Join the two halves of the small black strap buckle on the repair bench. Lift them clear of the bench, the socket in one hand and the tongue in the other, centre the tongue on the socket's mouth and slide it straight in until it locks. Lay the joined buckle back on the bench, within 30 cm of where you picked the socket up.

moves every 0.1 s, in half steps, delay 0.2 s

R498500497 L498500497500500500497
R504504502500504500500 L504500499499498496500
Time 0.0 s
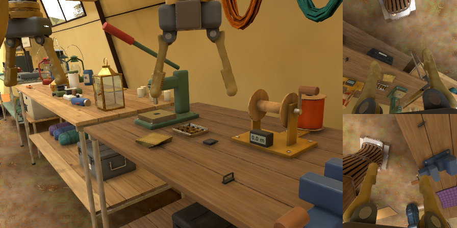C514 R511517356499600499599501486100e457416326 L431514395499600500401499515100e357452377

R510514513500510500500 L510502503498494491493
R519530528502520499500 L517508509494488482500
R526544543502530499490 L527512515490482475493
R535556554502538499500 L533516520487478467500
R537564560500542500483 L537516522487476464493
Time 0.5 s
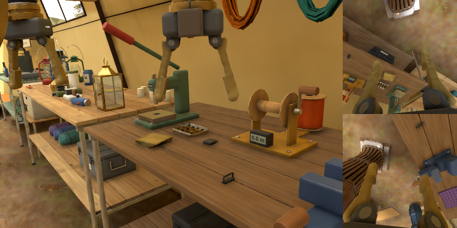C514 R513521361499600499597500476090e460419331 L434515397507600498401507509083e356454378

R539566563502544499500 L538516523488474461500
R539568563502544499476 L538516523488474461493
R540566565503546498500e536596589 L538516523486474460500
R540566565502546499475 L538516523486474460492
R540568565502546499500 L540516525486474460500
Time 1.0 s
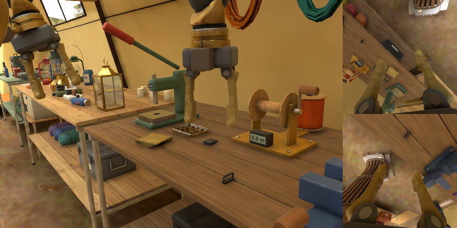C514 R521534373499600499587500450056e467428343 L441519402532594492405531491069e351461381

R539570563502544499484 L538514526488474461494
R534576557503540498500 L537514525488474461500
R530586548503534498500 L536512523489476463497
R519584531503524498500 L530512519490478467500
R512572516 L525508516490484475500
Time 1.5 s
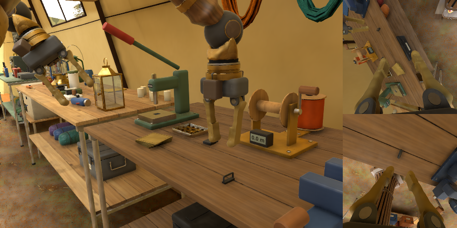C514 R529551388499600499565500424030e475449358 L450523408561579493423556469052e345473385

R505546504 L515504509495488484500
R502522499 L507500502498494491500
Re499538516
R499500496500500500500
L499498496
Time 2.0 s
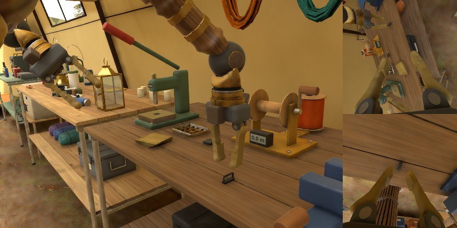C514 R531561390500600500560500420030e479456360 L454524411570571495433563460052e343478386

hold
hold
hold
hold
R499496496 L499498493
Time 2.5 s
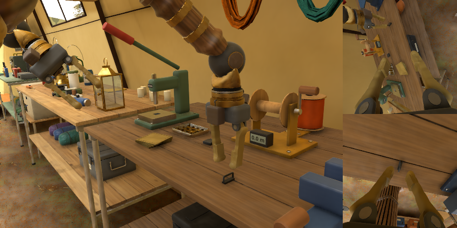C514 R531561390500600500560500420030e478457361 L454524411570571495434563460052e343478386

R498496494
L499496493
hold
hold
hold
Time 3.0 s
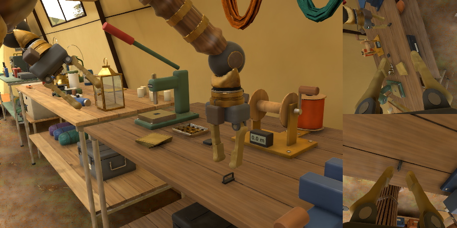C514 R531561390500600500560500420030e478456361 L454524411570571495433563460052e343478386

R503514498
R504530499
R506544501500502500500
R504546502
R502542499
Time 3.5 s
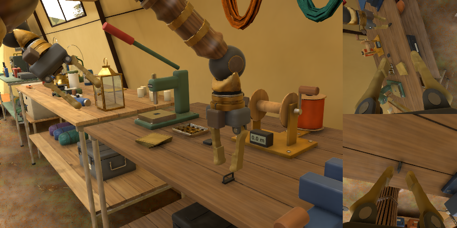C514 R531565391500600500560500420030e480459362 L454524411570571495433563460052e343478386

R500538497
R499524496
R499512496
hold
R500502497503500500470
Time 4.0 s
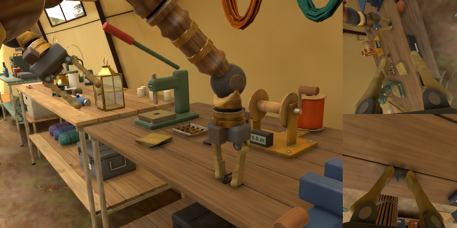C514 R532572391500600500560500420030e482464363 L454524411570571495434563460052e343478386

hold
R501502494500500500500
L501498494500500500500
L499498496
hold
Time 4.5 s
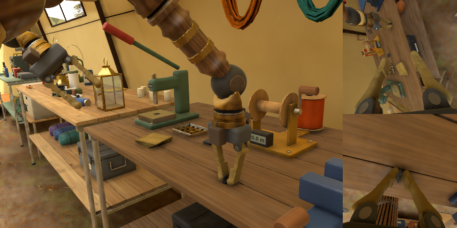C514 R532572391500600500560500420008e482464363 L454524411570571495433563460052e343478386

L499498496
hold
hold
R499478496
R497456500503500500500
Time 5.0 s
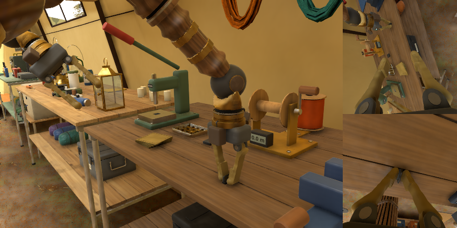C514 R532572391500600500560500420008e482464363 L454524411571571494433563460052e343478386

R487432510509492498500e479478499
R474424522516484498500e474464492
R461434535523476497500e477462490
R452450543530470497500
R448462548533466497500
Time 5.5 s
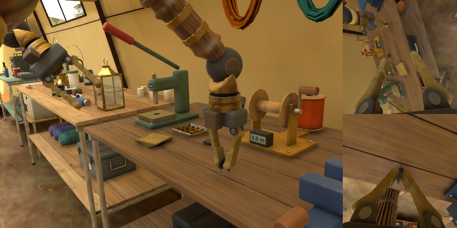C514 R528561394501600507566505425008e478454360 L454524411571571494433563460052e343478386

R447466549535466496500
R447466549535466496500 L506500501498496494500
R447466546536466497500 L512504506496492488500
R449468545536464497500 L521508514493484478500
R449468545536464497500 L529510521492480471500
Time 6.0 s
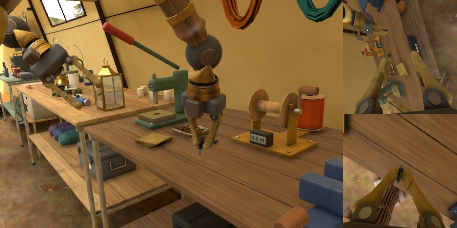C514 R518554404499596529581517444008e480443353 L455524411572569495435564459052e343478386

R448470543535464496500 L534512524490476465500
R448468543535466496500 L535512526488474461500
R446470542535466496500 L537512525486474460500
R446470542535466496500 L538512526486472460500
R445470540536464497500 L541512526488472461500
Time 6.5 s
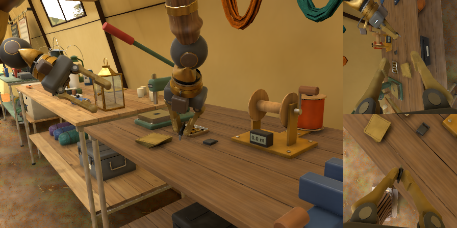C514 R507548414491586550592526472008e498438341 L461527416586551502458573446052e343488386

R445468543536464497500 L544512527488474461500
R446466545536466497500 L554514524491478469500
R449466542533468497500 L564514521493484475500e582594472
R459472535528474496500 L565512515496488485500e591576470
R468480525522480498500 L559510507e589562468
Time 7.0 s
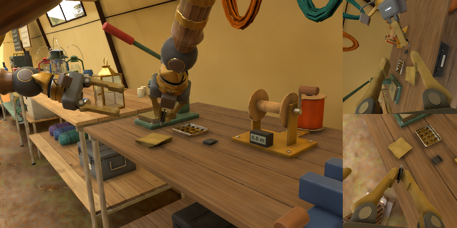C514 R494540426477570568596526506008e523453328 L473531424595526515490574434052e350505384

R479488512 L537504499e566544474
Le544530481
hold
hold
R501500494
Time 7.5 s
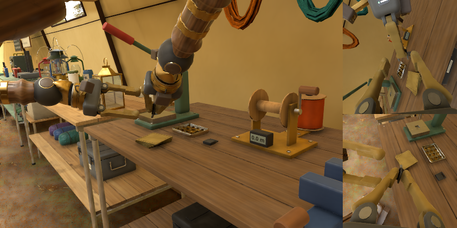C514 R490537430471564572596524517008e527459328 L481533426596523517494574433052e359511381

hold
L505494494
L519496495502500503500
L533500497504498505500
L540500496
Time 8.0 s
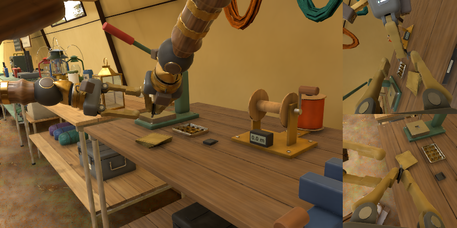C514 R490537430471564572596524517008e527458328 L482534426596524517494574433052e361511381

L539502498
L534502499
L525502496
L512498493
hold
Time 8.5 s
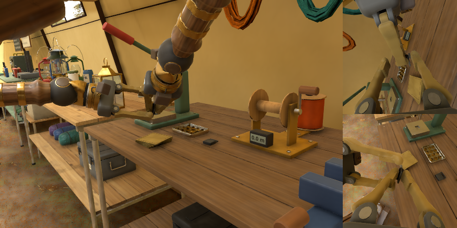C514 R490537430471564572596524517008e527458328 L491536427595525517493574433052e372513377

hold
L494490492501500502460
L494490492501500502460
L494490492501500502460
L492488493502498499465
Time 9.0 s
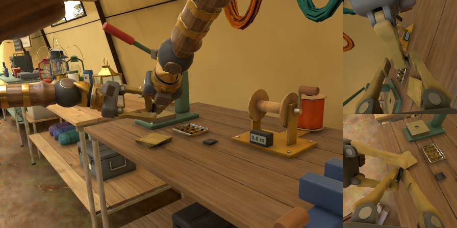C514 R490537430471564572596524517008e527458328 L491536428595525517493574433042e374513376

hold
hold
hold
hold
R499504493500500500521
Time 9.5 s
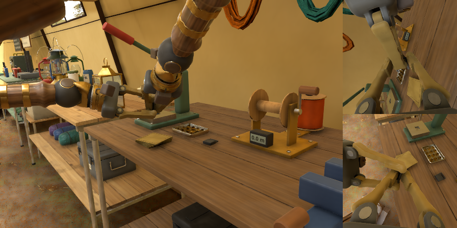C514 R490537430471563572596524517008e526458328 L491536427595525517492574433033e374513376

hold
L494490492
hold
R503494488
R508482474
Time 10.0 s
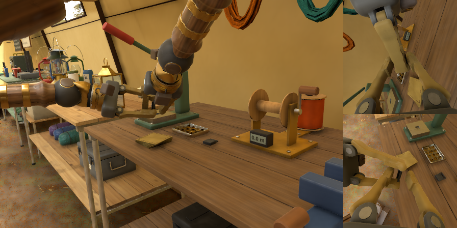C514 R490537430471563572596524518029e527459328 L491536428595525517493574434033e374513376

R520472464497506500500
R533470461495514496500
R546484477492526496500e477472513 L493486491
R551508501488534494500e474494538 L490478487503498498500
R552528521487540493503e468510563 L489466483505498494500
